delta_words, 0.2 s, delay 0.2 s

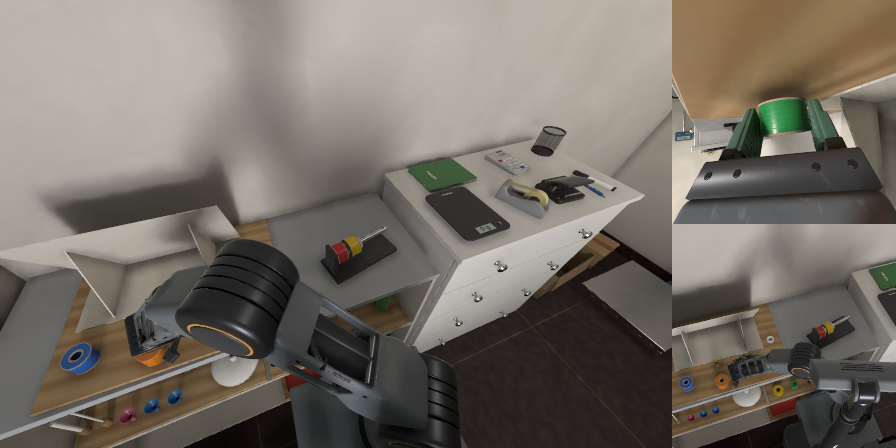R -289 616 310, 28 75 60, -90 -1 43, 56. Base. Camera 658, 0 71 71, 100 0 0

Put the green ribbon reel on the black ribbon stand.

R right 53 up 38 away 34 tipnear 7 cw 3 tipleft 7 close 5 B500500500
